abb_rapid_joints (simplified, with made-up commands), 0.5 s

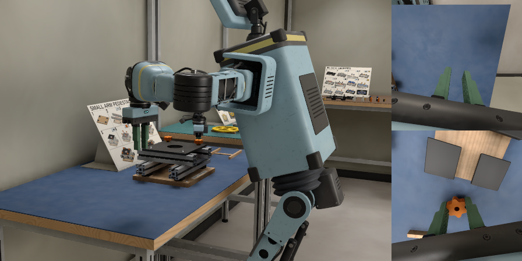R joints 94 60 -101 79 -93 66 -2, 500 -459 17, 1 0 -100, 37 -93 1, 30. L joints 114 94 -92 134 92 -93 26, 302 414 212, 0 0 -100, 23 97 0, 22. Torso joints 466. Base. Camera -474 1698 525, 41 -89 -17, -91 -42 1
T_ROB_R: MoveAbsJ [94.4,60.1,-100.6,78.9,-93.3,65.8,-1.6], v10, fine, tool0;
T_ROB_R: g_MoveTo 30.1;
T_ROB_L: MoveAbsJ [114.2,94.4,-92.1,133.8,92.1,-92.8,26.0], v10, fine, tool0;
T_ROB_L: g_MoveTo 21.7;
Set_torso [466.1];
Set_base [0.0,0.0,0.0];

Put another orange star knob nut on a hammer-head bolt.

T_ROB_R: MoveAbsJ [98.6,62.5,-99.2,85.6,-94.0,71.6,-6.3], v100, fine, tool0;
T_ROB_R: g_MoveTo 0.1;
T_ROB_L: MoveAbsJ [114.2,94.4,-92.1,133.7,92.1,-92.8,25.9], v10, fine, tool0;
